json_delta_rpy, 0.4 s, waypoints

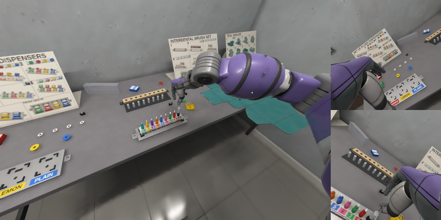R 519 -253 117, 5 1 -100, 100 -1 5, 11, tips 15 28 124, 15 65 125, 7 44 69, -10 41 61. L 379 358 323, 0 0 -100, -100 0 0, 96, tips 15 12 123, 21 -106 124, 4 -106 125, -13 -107 122. Base. Head -25 45. Camera 184 -35 441, 64 -31 -70, -43 -90 0

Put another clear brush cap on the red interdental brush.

{"right": {"position": {"x": 120.7, "y": -0.8, "z": -2.0}, "rotation": {"roll": -0.4, "pitch": 2.1, "yaw": 0.1}, "grip": 0.14, "thumb": {"thumb_x": 0.1, "thumb_y": -1.7, "thumb_z": 0.0}, "index": {"index_x": -0.4, "index_y": 1.6, "index_z": 0.0}, "middle": {"middle_x": -0.7, "middle_y": -0.1, "middle_z": 3.5}, "ring": {"ring_x": 0.0, "ring_y": -0.2, "ring_z": 4.8}}, "left": {"position": {"x": 0.6, "y": 0.0, "z": -0.3}}, "base": {"forward": 0.1, "left": -0.2, "turn_left": 0.0}, "head": {"pan": 0.1, "tilt": 0.0}}
